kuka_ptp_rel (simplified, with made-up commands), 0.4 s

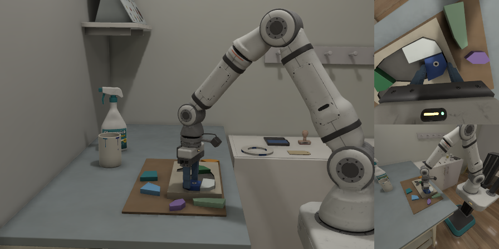R joints 24 26 114 0 40 -5, 495 -192 52, 0 0 -100, 32 95 0, 54. Torso joints 540. Base. Camera 405 1018 509, 8 -97 -22, -100 -9 1

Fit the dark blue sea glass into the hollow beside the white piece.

PTP_REL {A1 -0.05, A2 0.32, A3 0.29, A4 0.00, A5 -0.61, A6 0.05}
GRIP(49.6)
